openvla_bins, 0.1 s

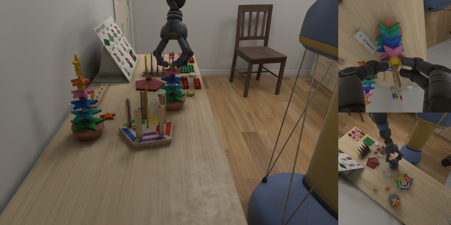R 8 -178 986, -7 100 2, 86 7 -50, 25, tips 0 -25 159, 15 23 160, -15 22 160. Camera 1245, 0 -87 -49

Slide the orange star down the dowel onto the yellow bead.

127 126 125 128 128 128 61 128 128 128 128 128 128 128 128 128
